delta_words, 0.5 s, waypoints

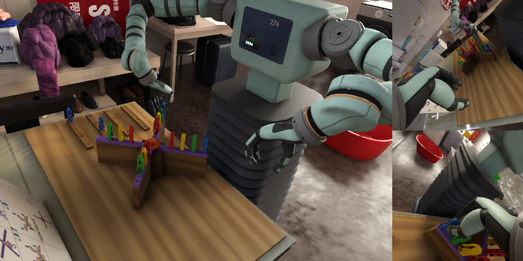R -71 539 947, 0 100 0, 100 0 3, 6, tips 15 25 104, 13 50 106, 6 37 54. L 174 362 446, 0 100 1, 85 1 -53, 31, tips 12 -18 104, 18 -61 105, 4 -62 105. Base. Camera 703, 5 55 83, 100 -9 0

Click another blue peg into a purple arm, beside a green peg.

R down 2 tipaway 0 close 6t498507498i501492498m500500500 L right 0 tipaway 0t500500500i500501500m500500500 B500500500
